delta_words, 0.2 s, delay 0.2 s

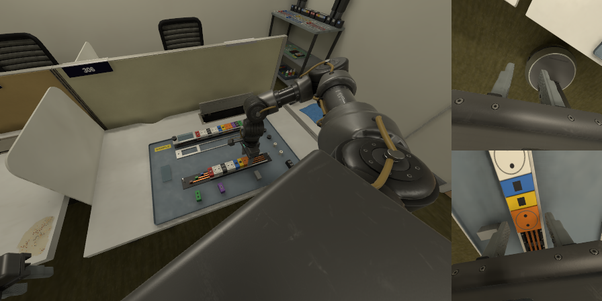R 105 623 425, 0 100 0, -34 0 94, 60. L -465 480 -31, 0 100 0, 81 0 59, 42. Base. Head -36 53. Camera 687, 0 80 60, 100 0 0

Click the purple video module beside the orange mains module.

R left 45 up 13 near 51 ccw 1 L right 0 B500500500
